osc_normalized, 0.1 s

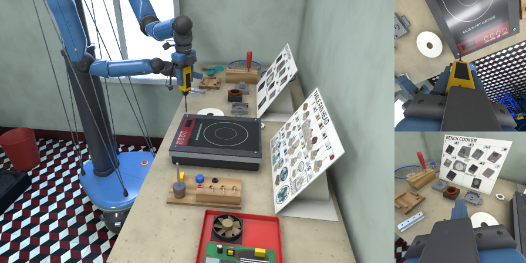R 524 112 189, 70 62 -36, 70 -68 20, 0. L 557 -113 259, 0 0 -100, -34 -94 0, 46. Base. Camera 1098 -1156 742, -36 77 -53, 91 41 -3

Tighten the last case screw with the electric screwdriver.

[0.000, 0.000, 0.000, 0.000, 0.000, 0.000, 1.00, 0.003, 0.019, -0.015, 0.000, 0.000, 0.000, 0.28, 0.000, 0.000, 0.000]
